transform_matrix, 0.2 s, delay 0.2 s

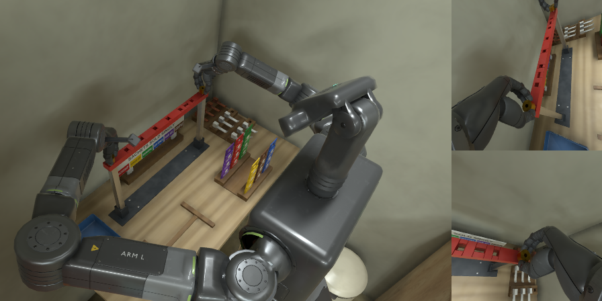R 543 -353 316, 0 -1 -100, 94 -34 0, 20, tips 16 29 124, 23 65 125, 7 64 125, -10 43 56, -22 42 51. L 540 79 318, 1 1 -100, -64 77 0, 19, tips 17 -30 124, 24 -62 125, 6 -66 125, -9 -40 58, -21 -41 53. Base. Camera -45 472 1127, 32 -59 -74, -80 -59 11
right matrix: 0.341 0.940 -0.003 0.543 0.940 -0.341 -0.005 -0.353 -0.006 -0.001 -1.000 0.316; gripper: 0.020; thumb: 0.016 0.029 0.124; index: 0.023 0.065 0.125; middle: 0.007 0.064 0.125; ring: -0.010 0.043 0.056; little: -0.022 0.042 0.051
left matrix: -0.772 -0.635 0.006 0.540 -0.635 0.772 0.007 0.079 -0.009 0.002 -1.000 0.318; gripper: 0.019; thumb: 0.017 -0.030 0.124; index: 0.024 -0.062 0.125; middle: 0.006 -0.066 0.125; ring: -0.009 -0.040 0.058; little: -0.021 -0.041 0.053
base: 0.000 0.000 0.000

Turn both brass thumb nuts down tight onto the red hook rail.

right matrix: 0.795 0.606 -0.002 0.543 0.606 -0.795 -0.007 -0.352 -0.006 0.004 -1.000 0.315; gripper: 0.005; thumb: 0.017 0.047 0.119; index: 0.022 0.056 0.123; middle: 0.007 0.056 0.122; ring: -0.011 0.042 0.056; little: -0.021 0.042 0.051
left matrix: -0.993 -0.118 0.000 0.542 -0.118 0.993 0.002 0.081 0.000 0.002 -1.000 0.317; gripper: 0.004; thumb: 0.015 -0.045 0.119; index: 0.023 -0.054 0.122; middle: 0.006 -0.057 0.122; ring: -0.010 -0.041 0.056; little: -0.022 -0.042 0.051
